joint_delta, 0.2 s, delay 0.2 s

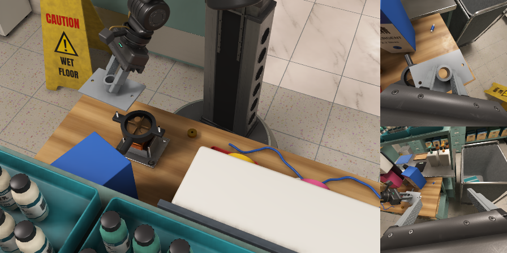R joints 20 106 12 138 -50 6 -51, 443 -373 428, 74 34 -58, 42 -91 -1, 110. L joints 108 1 -112 116 -61 -26 -6, 502 -30 183, 49 -26 -83, -48 -88 -2, 33. Torso joints 799. Camera 1029 536 972, -51 -33 -79, -54 84 -1

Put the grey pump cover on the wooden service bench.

R497500501499502499499500 L436417490409542477421490
